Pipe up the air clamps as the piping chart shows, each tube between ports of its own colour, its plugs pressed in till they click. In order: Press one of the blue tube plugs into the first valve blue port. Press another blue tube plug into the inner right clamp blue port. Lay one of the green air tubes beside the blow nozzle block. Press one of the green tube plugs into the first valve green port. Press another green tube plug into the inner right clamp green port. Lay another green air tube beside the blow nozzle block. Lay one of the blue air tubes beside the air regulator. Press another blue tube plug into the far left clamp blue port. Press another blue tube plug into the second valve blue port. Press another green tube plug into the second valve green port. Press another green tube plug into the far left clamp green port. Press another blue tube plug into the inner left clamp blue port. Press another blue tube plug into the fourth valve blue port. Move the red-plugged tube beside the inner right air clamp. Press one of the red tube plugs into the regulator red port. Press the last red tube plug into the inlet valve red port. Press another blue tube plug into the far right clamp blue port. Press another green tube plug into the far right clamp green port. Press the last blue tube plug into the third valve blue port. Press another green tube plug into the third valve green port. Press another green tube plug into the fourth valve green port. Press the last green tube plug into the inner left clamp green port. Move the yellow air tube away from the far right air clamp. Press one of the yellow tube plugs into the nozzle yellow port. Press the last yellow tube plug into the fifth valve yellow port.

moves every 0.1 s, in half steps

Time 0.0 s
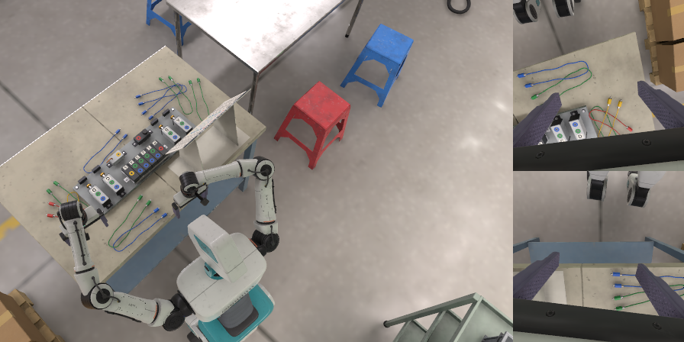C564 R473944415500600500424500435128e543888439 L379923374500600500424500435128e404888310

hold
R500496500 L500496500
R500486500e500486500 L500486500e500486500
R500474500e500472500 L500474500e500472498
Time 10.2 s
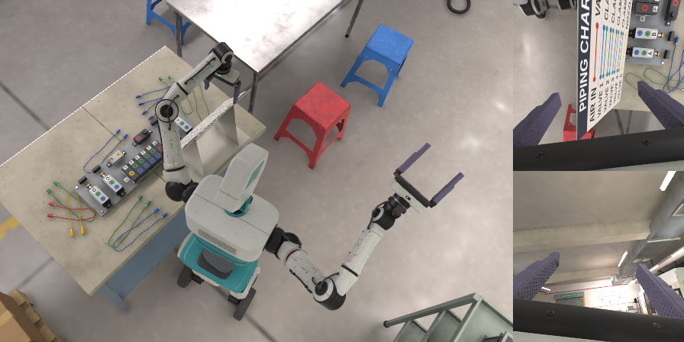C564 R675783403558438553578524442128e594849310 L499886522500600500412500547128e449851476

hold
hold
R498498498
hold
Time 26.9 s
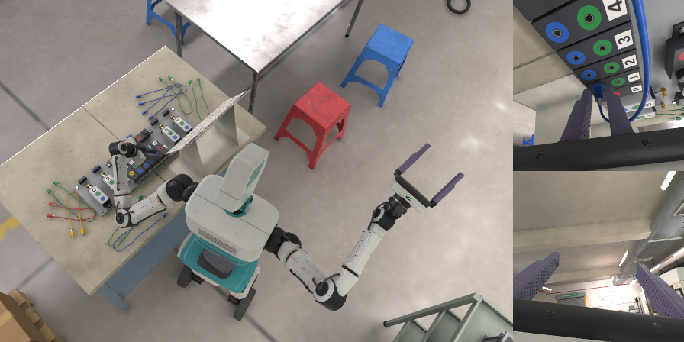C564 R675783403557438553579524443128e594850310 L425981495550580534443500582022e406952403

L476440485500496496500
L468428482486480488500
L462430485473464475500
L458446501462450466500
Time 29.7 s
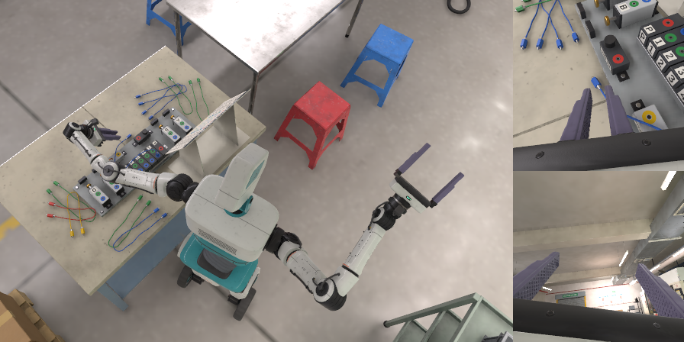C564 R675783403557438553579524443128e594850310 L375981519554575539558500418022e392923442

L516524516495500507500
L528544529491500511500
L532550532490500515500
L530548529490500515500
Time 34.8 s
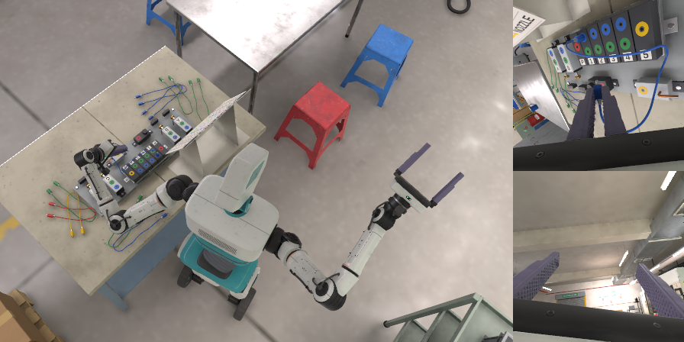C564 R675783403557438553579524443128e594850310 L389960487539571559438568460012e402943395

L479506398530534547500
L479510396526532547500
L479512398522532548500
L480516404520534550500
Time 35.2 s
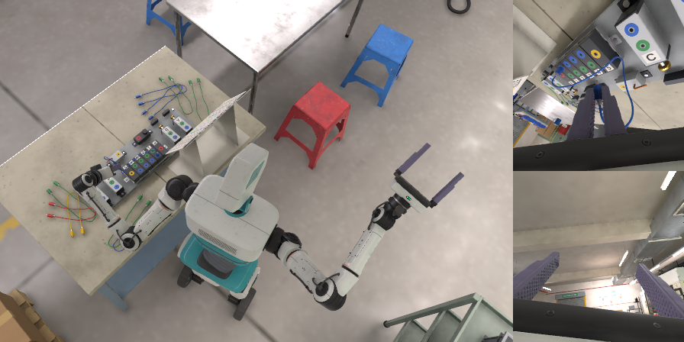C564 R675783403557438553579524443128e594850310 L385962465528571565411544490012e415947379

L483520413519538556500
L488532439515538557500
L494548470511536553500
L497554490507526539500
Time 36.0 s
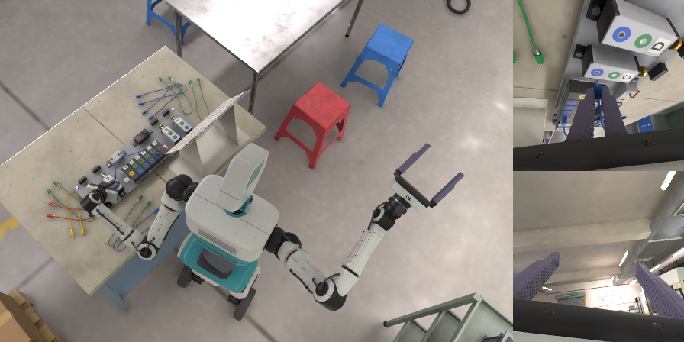C564 R675783403557438553579523443128e594850310 L383976453515573566402500521012e432954372

hold
L498500500
hold
L500500500
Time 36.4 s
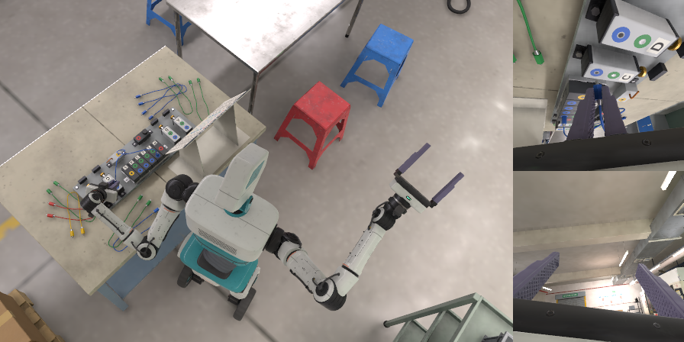C564 R675783403557438553579524443128e594850310 L382976453515574566402500521012e432954372

hold
hold
hold
hold
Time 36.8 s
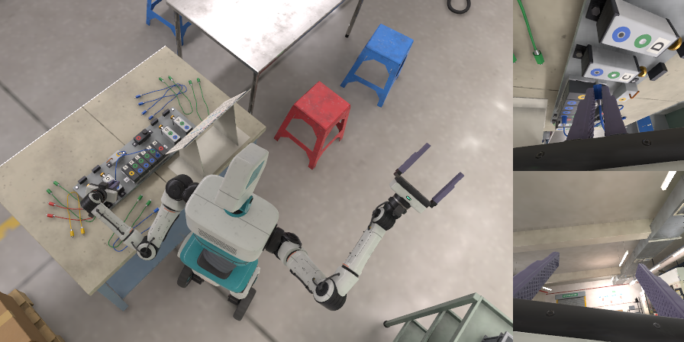C564 R675783403557438553579524443128e594850310 L383976453515574566402500521012e432954372

hold
hold
L498506500508500501500
L498512498514500502500
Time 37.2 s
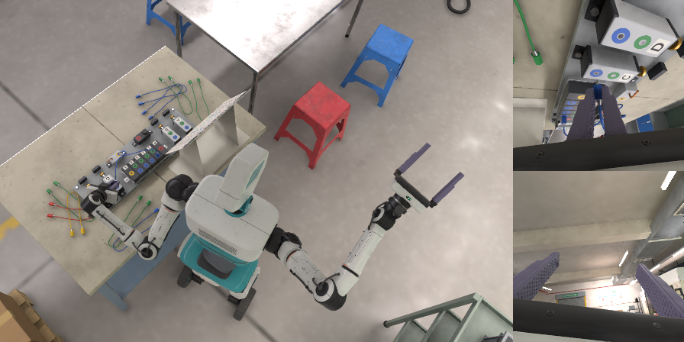C564 R675783403557438553579524443128e594850310 L382977453514571569402499521012e433955372

L498516498519500504500
L498514500517500504500
L498512500508500503500
L500508500502500502500
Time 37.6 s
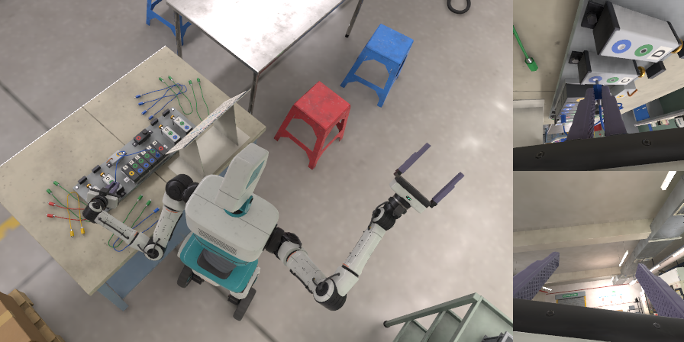C564 R675783403557438553579524443128e594850310 L382980453513565575402495521012e438958373

L500508500
L500508500
L500512500498500500500
L496518500
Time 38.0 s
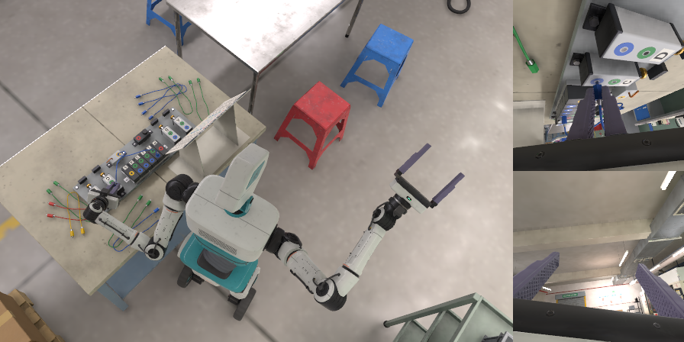C564 R676783402557438553579524443128e594850310 L382980453513564575402495522012e439959373

hold
L496518500496498500500
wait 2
L496522499494498501500
L496528499492498501500
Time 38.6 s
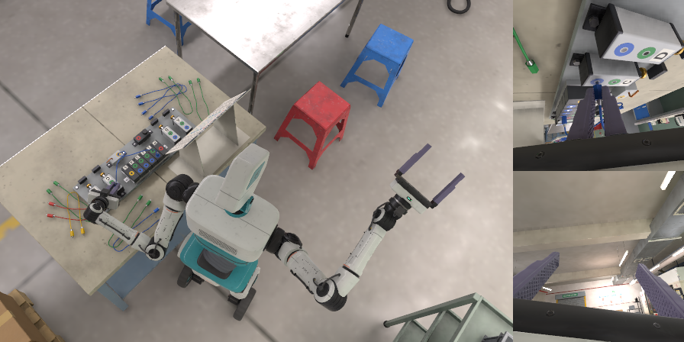C564 R676783402557438553579524443128e594850310 L382981453513564576402494521012e439959373

hold
hold
hold
L496534499
L496542497490500499500
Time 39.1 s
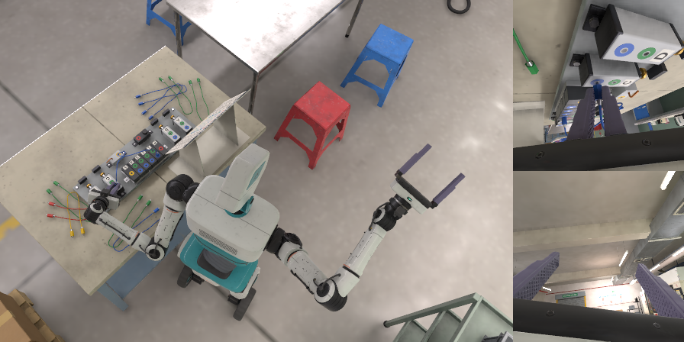C564 R676783402557438553579524443128e594850310 L382981453512564576403493521012e439959373

L496548497
L496554497486498500500
L496554497
hold
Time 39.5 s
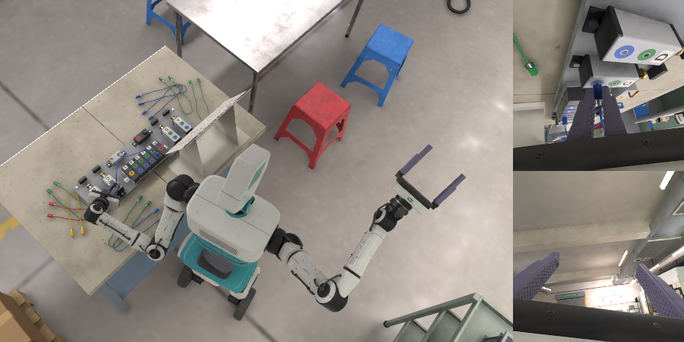C564 R677784402558438553579524443128e594850310 L382981453512563577403493522012e440959373

hold
L496550497
L496536499488498497500
L496522500492498497500
L496514502494498499500
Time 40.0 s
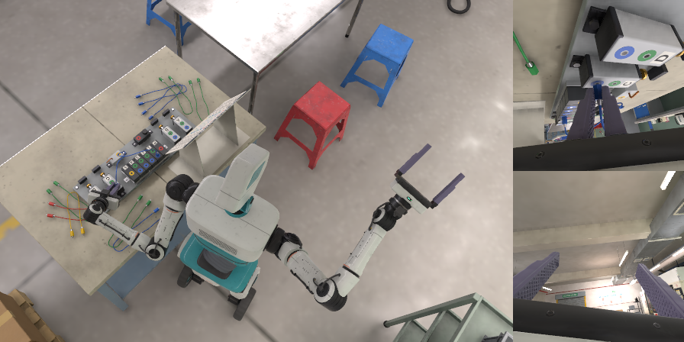C564 R676783402557438553579524443128e594850310 L382981453513563576403494522012e439959373

L496506502496498500500
hold
hold
hold
L496514500494498501500
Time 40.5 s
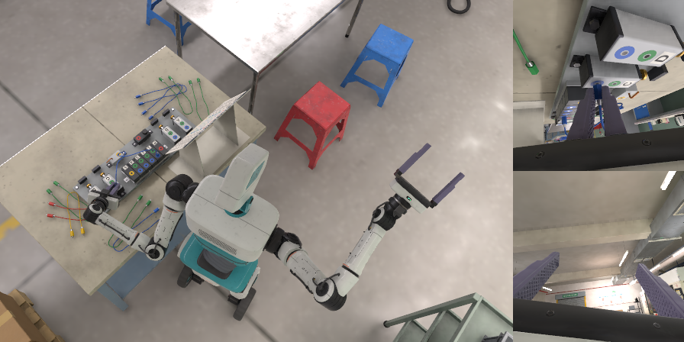C564 R675783402557438553579524443128e594850310 L382981453513564576402495521012e439959373

L496520499492498503500
L496522499
hold
L496522499492500501500
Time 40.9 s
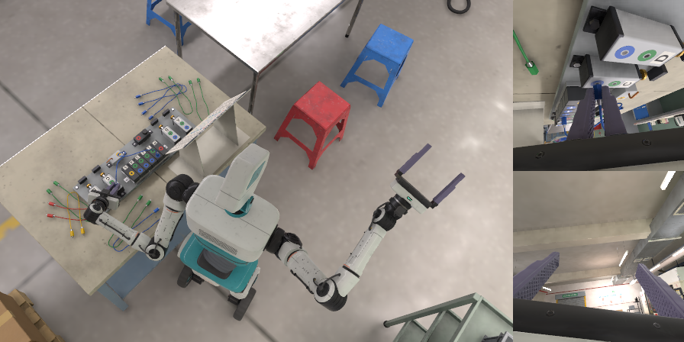C564 R676783402557438553579524443128e594850310 L382981453513564576402494521012e439959373

hold
hold
L496528499
L496534499490498501500
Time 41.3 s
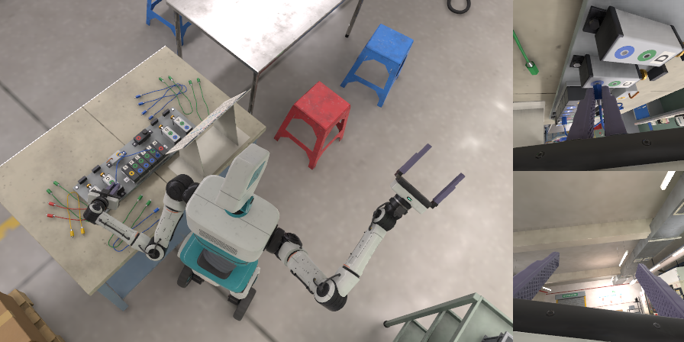C564 R676783402557438553579524443128e594850310 L382981453513564576402494521012e439959373

L496540497
L496546497488500501500
hold
hold
hold
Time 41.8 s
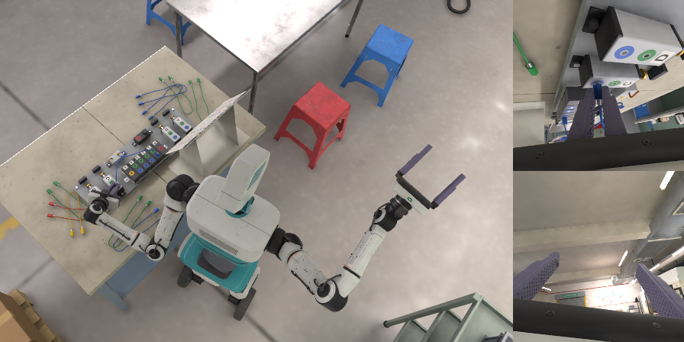C564 R677783402558438553579524443128e594850310 L382981453513563576403493522012e439959373

L496548497480498502500
L496546499474498503500
L496546499470498504500
L496546500472498503500
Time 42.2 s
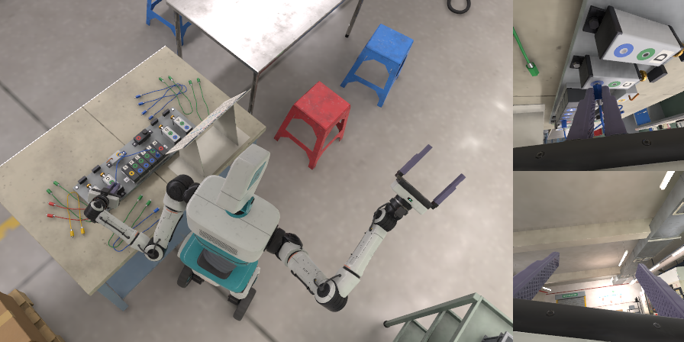C564 R676783402557438553579524443128e594850310 L382981453511568572402494521013e438958372

L496546500478500503500
L496546500482500502500
hold
hold
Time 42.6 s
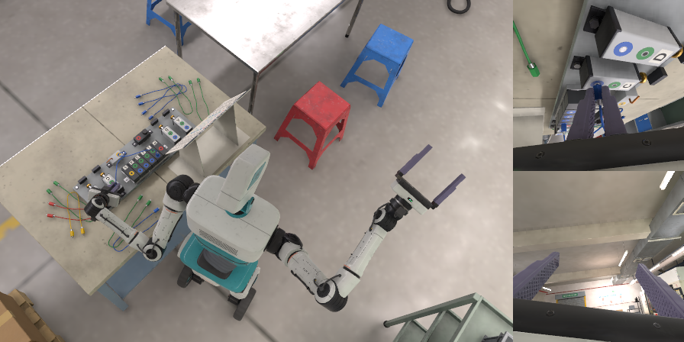C564 R676783402557438553579524443128e594850310 L382982453511571570402494521012e437957372

L496546499490500497500
L496546499495500491500
L494544499498500486500
L494542499498498486500
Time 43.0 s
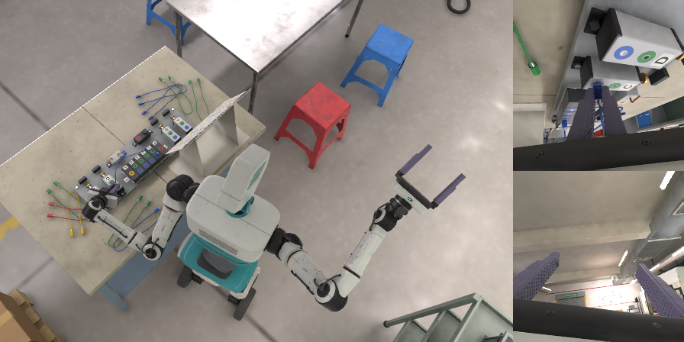C564 R676783402557438553579524443128e594850310 L382982453516567573402499522012e436957373

hold
hold
hold
L496524502494498499500
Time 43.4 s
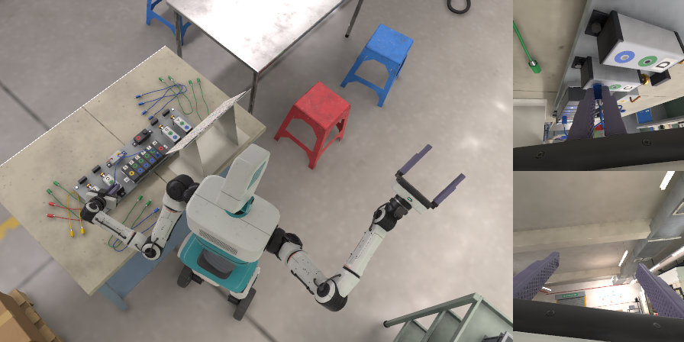C564 R676783402557438553579524443128e594850310 L382982453518565574402501522012e436958373

L497512504498498498500e503506508
L499502504498498498500e503506506
L499496506500498500500
L499494506
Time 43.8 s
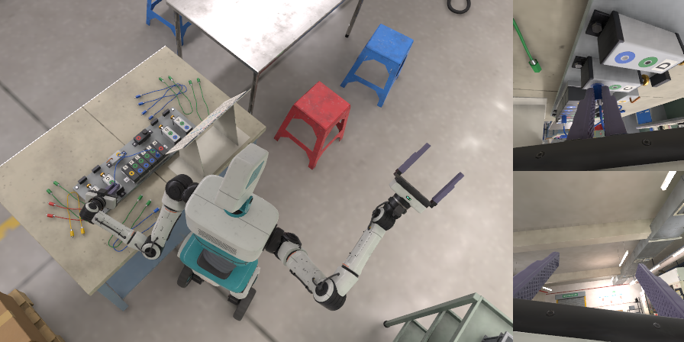C564 R675782403557438553579524443128e594850310 L382982453518565574402503522012e436958374

hold
hold
L500500500500500500500
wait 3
L500500500500500500510
hold
hold
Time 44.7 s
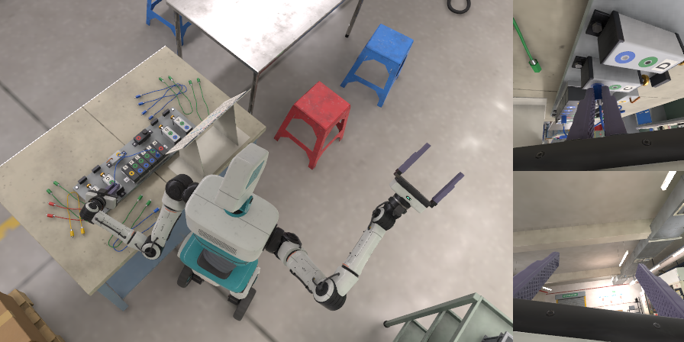C564 R675782403557438553579523443128e594850310 L382982453518565574402503521012e436958374

hold
hold
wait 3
L500500500
L496480486502500500500
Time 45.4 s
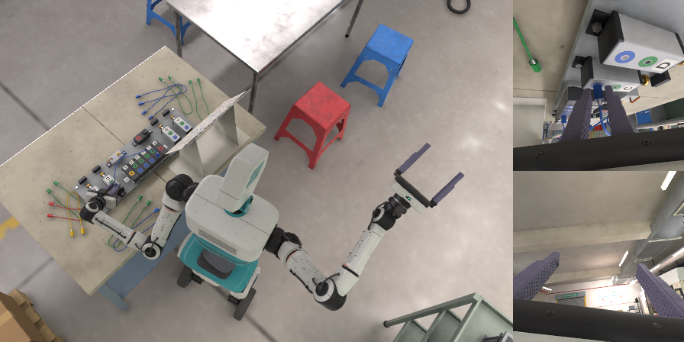C564 R675783403557438553579524443128e594850310 L382982453518565574402503521022e436958374

L490454467
L485438447499496488500
L487430441497490472500
L504438469492484455500
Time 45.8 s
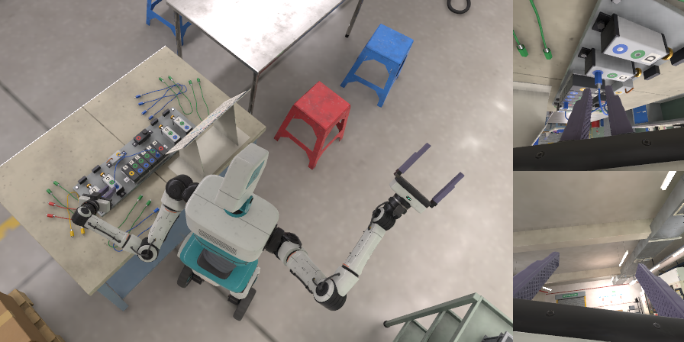C564 R675783403557438553579524443128e594850310 L379969443521564574402513517022e431951369

L528454511488480439500
L546468547484480435500
L557476570483482440500
L563480583483484448500
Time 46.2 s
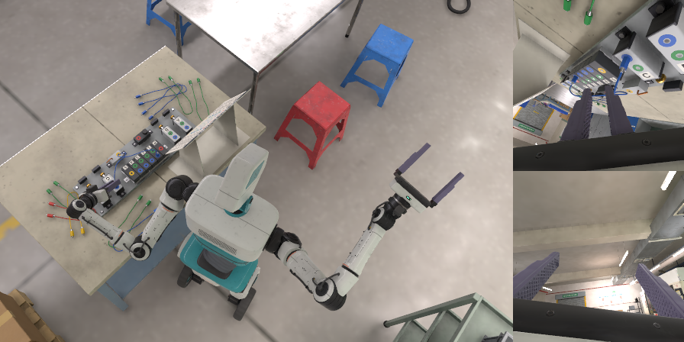C564 R675783403557438553579524443128e594850310 L388961451539558572417555500022e425947370

L565484589482484454500
L568488592483486460500
L566490593483486462500
L564490595481486464500
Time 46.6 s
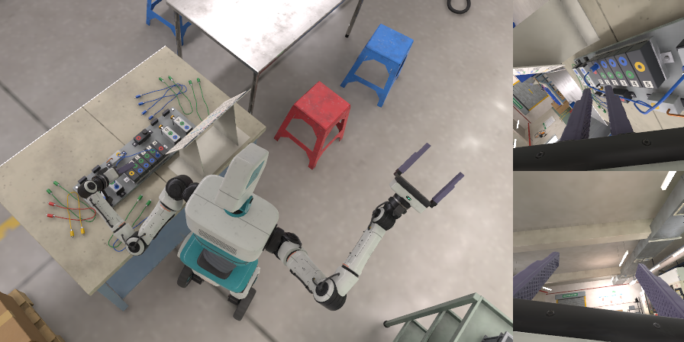C564 R675783403557438553579524443128e594850310 L403958471549553569439578483022e420949376

L564490597482488466500e470514548
L564492597482488466500
L565492599480486468500
L563494599478486472500
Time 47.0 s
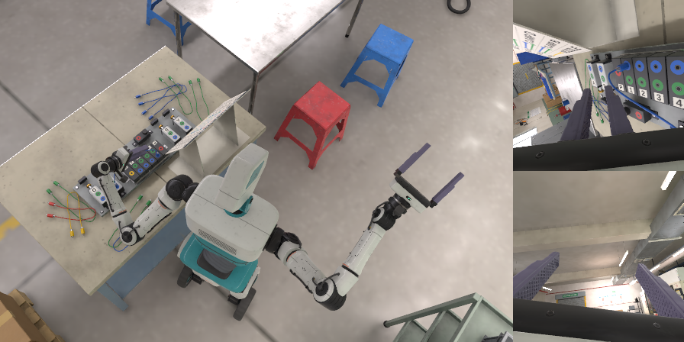C564 R675783403557438553579524443128e594850310 L417956492556550566463586466022e413951387

L561496601481486474500
L561498603481486476500
L559498604479486476500
L559498604479484478500
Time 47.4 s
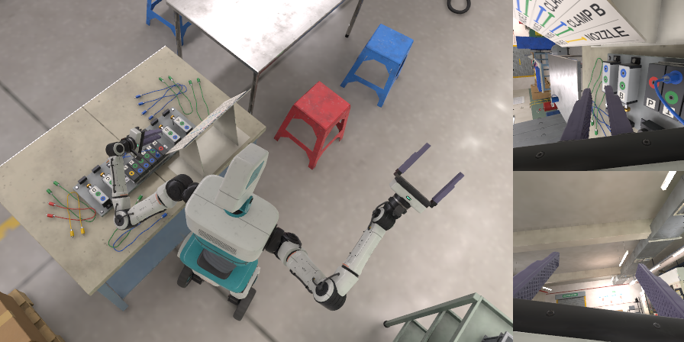C564 R675783403557438553579523443128e594850310 L431956514559550563483584449022e405950403

L557498606479484480500
L555500606480484482500
L555502606478482485500
L553504604476480487500
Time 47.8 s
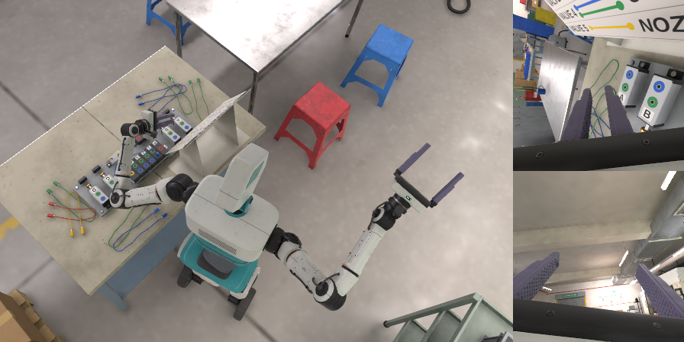C564 R675783403557438553579523443128e594850310 L444956537559552561501576435022e399945425

L551506603474478487500e484444603
L544512597470474486500e490432600
L533520591466468484500e496422595
L508534566458458483500
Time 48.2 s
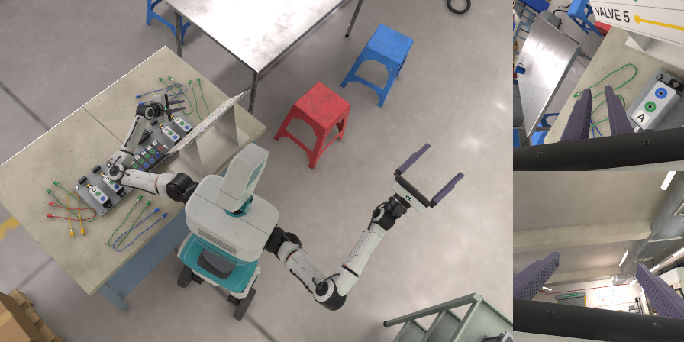C564 R675783403557438553579524443128e594850310 L454959558555560558522557421022e397930447

L485546538452450484500
L476548517452450484500
L481542506456456485500
L486532502465468490500
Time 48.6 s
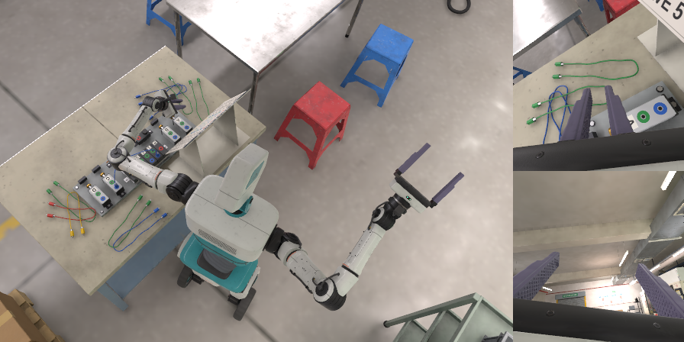C564 R675783403557438553579524443128e594850310 L451969563543574551555523420022e397917457

L490522503473478493500
L494524503475486493500
L502532502475492493500
L508538503481496494500
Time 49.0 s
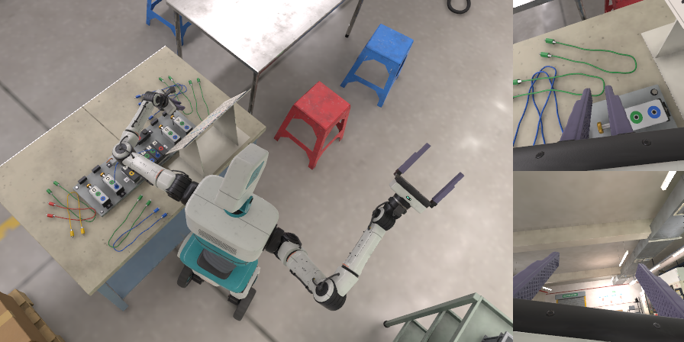C564 R675783403557438553579523443128e594850310 L450974563542581540566503425022e402920463

L509540505
L504528503
hold
hold
